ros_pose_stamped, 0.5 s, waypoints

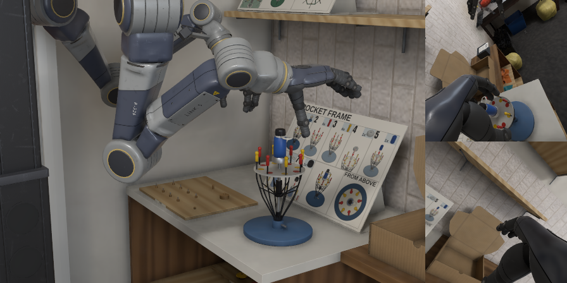R 380 -359 377, 57 -9 -82, 81 -14 57, 96, tips 15 -12 123, 21 106 124, 4 106 125, -13 107 122, -28 104 102. L 440 -25 336, 0 0 -100, -14 99 0, 62, tips 15 -8 124, 24 -86 125, 7 -85 125, -10 -40 66, -21 -39 59. Base. Camera -487 -1110 597, 60 76 -24, 78 -62 0
right_pose: {position: {x: 0.3804, y: -0.3595, z: 0.3768}, orientation: {x: 0.728, y: 0.616, z: 0.195, w: 0.230}}
right_gripper: {position: 0.0960}
right_thumb: {thumb_x: 0.0150, thumb_y: -0.0120, thumb_z: 0.1231}
right_index: {index_x: 0.0211, index_y: 0.1057, index_z: 0.1242}
right_middle: {middle_x: 0.0040, middle_y: 0.1063, middle_z: 0.1253}
right_ring: {ring_x: -0.0125, ring_y: 0.1067, ring_z: 0.1216}
right_little: {little_x: -0.0281, little_y: 0.1044, little_z: 0.1022}
left_pose: {position: {x: 0.4399, y: -0.0252, z: 0.3359}, orientation: {x: 0.072, y: -0.997, z: 0.000, w: 0.002}}
left_gripper: {position: 0.0621}
left_thumb: {thumb_x: 0.0153, thumb_y: -0.0083, thumb_z: 0.1243}
left_index: {index_x: 0.0236, index_y: -0.0855, index_z: 0.1252}
left_middle: {middle_x: 0.0066, middle_y: -0.0851, middle_z: 0.1247}
left_ring: {ring_x: -0.0098, ring_y: -0.0405, ring_z: 0.0660}
left_little: {little_x: -0.0214, little_y: -0.0386, little_z: 0.0593}
base: {forward: 0.0000, left: 0.0000, turn_left: 0.000}

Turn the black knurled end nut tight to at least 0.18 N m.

finished: true
